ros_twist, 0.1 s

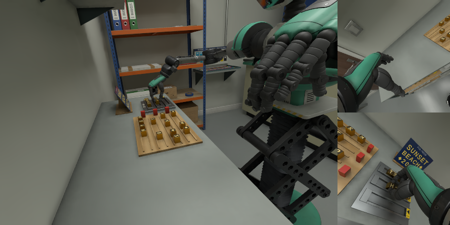R 539 -316 45, 2 0 -100, 100 4 2, 7, tips 16 31 124, 17 60 126, 6 45 63, -10 42 56, -22 42 51. L 402 360 234, 0 0 -100, -100 0 0, 96, tips 15 12 123, 21 -106 124, 4 -106 125, -12 -107 122, -28 -104 102. Camera 623 563 317, -15 -91 -37, -98 19 -8

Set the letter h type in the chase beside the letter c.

right_twist: {linear: {x: -0.003, y: -0.003, z: -0.008}, angular: {x: 0.00, y: 0.00, z: 0.00}}
right_gripper: {position: 0.000}
right_thumb: {thumb_x: 0.000, thumb_y: 0.000, thumb_z: 0.000}
right_index: {index_x: 0.000, index_y: 0.000, index_z: 0.000}
right_middle: {middle_x: 0.000, middle_y: 0.000, middle_z: 0.000}
right_ring: {ring_x: 0.000, ring_y: 0.000, ring_z: 0.000}
right_little: {little_x: 0.000, little_y: 0.000, little_z: 0.000}
left_twist: {linear: {x: 0.000, y: 0.000, z: 0.000}, angular: {x: 0.00, y: 0.00, z: 0.00}}
left_gripper: {position: 0.096}
left_thumb: {thumb_x: 0.000, thumb_y: 0.000, thumb_z: 0.000}
left_index: {index_x: 0.000, index_y: 0.000, index_z: 0.000}
left_middle: {middle_x: 0.000, middle_y: 0.000, middle_z: 0.000}
left_ring: {ring_x: 0.000, ring_y: 0.000, ring_z: 0.000}
left_little: {little_x: 0.000, little_y: 0.000, little_z: 0.000}
